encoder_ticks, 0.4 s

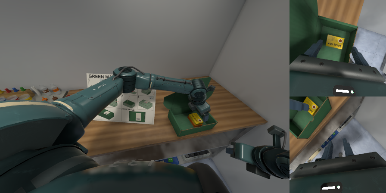R joints 16 36 -22 139 32 -108 39, 385 -205 142, 44 5 -90, 10 -99 -1, 32. L joints 81 9 -94 73 74 -57 20, 562 -67 116, 30 -32 -90, -74 -67 -1, 93. Torso joints 442. Base. Head 28 42. Camera 103 38 556, 66 35 -67, 47 -88 0
2227,2461,1793,3626,2411,823,2493,32,2971,2155,973,2884,2887,1398,2278,93,442,0,0,2048,2366,2527

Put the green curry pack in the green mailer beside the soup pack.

2227,2461,1792,3626,2411,823,2493,32,3011,2323,953,3147,2866,1329,2425,93,442,0,0,2048,2365,2527
